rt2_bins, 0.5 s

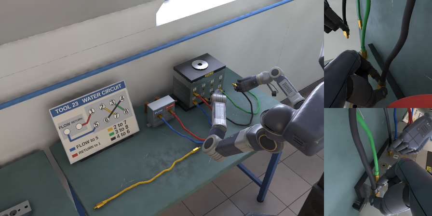R 624 -225 85, 81 -7 -58, 0 99 -12, 4, tips 16 34 124, 16 61 126, 7 45 62, -10 43 56, -22 42 50. L 653 -31 55, 79 9 -61, -2 99 12, 4, tips 17 -34 124, 16 -60 125, 7 -45 62, -10 -44 55, -22 -42 50. Base. Camera -316 967 1220, 61 -43 -67, -57 -82 0

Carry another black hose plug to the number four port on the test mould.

0 128 128 128 128 128 128 255 128 128 128 128 128 128 128 128 128 128 128 128 128 128 128 133 130 128 128 128 128 255 128 128 128 128 128 128 128 128 128 128 128 128 128 128 128 128 128 128
